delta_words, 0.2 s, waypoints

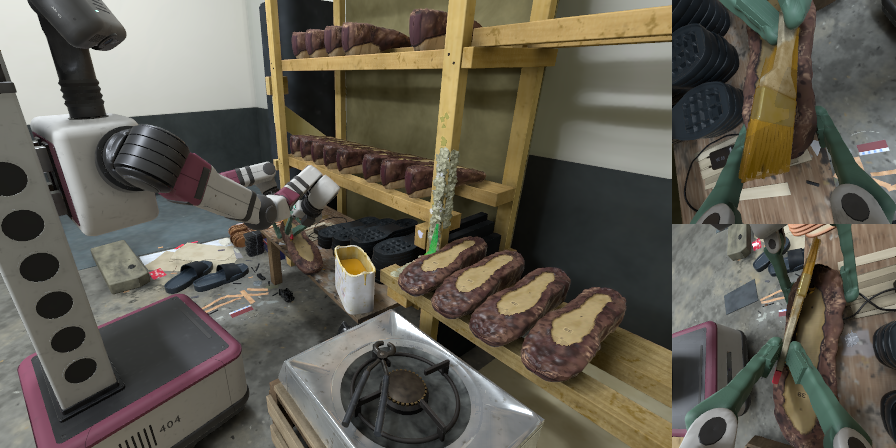R -154 481 1066, -57 75 33, 82 47 34, 6. L -175 521 1161, 43 83 -35, -82 21 -53, 66. Camera 558, -1 40 92, 100 2 0

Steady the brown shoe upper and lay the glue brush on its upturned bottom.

R down 1 open 31 L right 0 tipaway 0 close 9
